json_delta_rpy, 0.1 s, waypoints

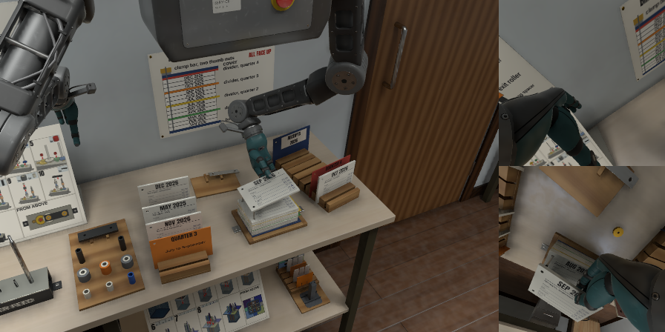R 92 -135 126, -100 1 -7, 7 -17 -98, 0, tips 15 39 124, 23 54 126, 6 54 125, -10 42 56. L 284 348 295, 0 0 -100, -100 0 0, 96, tips 15 12 123, 21 -106 124, 4 -106 125, -13 -107 122. Base. Camera -777 295 915, 73 -31 -61, -39 -92 0

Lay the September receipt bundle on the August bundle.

{"right": {"position": {"x": 0.7, "y": 0.0, "z": -7.6}, "thumb": {"thumb_x": 2.0, "thumb_y": 23.0, "thumb_z": -10.0}, "index": {"index_x": -2.4, "index_y": -13.4, "index_z": -5.3}, "middle": {"middle_x": -0.7, "middle_y": -9.4, "middle_z": -5.2}, "ring": {"ring_x": 0.0, "ring_y": 0.5, "ring_z": -0.5}}, "left": {"position": {"x": 0.4, "y": -0.1, "z": 0.1}}, "base": {"forward": 0.2, "left": 0.2, "turn_left": 0.0}}
